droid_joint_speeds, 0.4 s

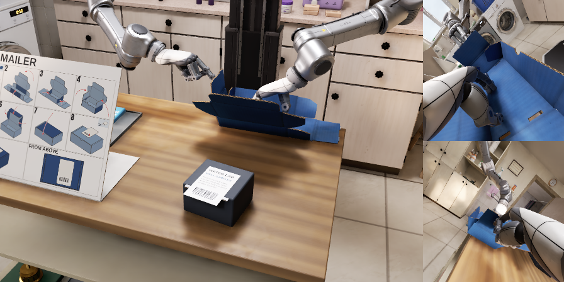R joints 36 48 -69 89 -44 33 85, 503 -48 884, 2 46 -89, 5 88 46, 0, tips 28 87 98, 24 113 135, 5 44 69, -10 43 72. L joints 36 54 -62 106 81 -44 -50, 538 184 819, 13 -2 -99, 3 100 -2, 56, tips 13 -15 134, 25 -87 135, 7 -87 135, -11 -43 71. Torso joints 822. Base. Camera 1655 338 1410, -82 -24 -51, -29 96 1

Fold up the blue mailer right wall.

[0.22, -0.20, -0.18, 0.00, -0.10, -0.23, 0.25, 1.00, 0.000, 0.000, 0.000, 0.006, 0.021, -0.005, 0.000, 0.000, 0.000, 0.000, 0.000, 0.000, 0.00, 0.00, 0.00, 0.00, 0.00, 0.00, 0.00, 0.42, 0.000, 0.000, 0.000, 0.000, 0.000, 0.000, 0.000, 0.000, 0.000, 0.000, 0.000, 0.000, 0.000, 0.000, 0.000, 0.000]
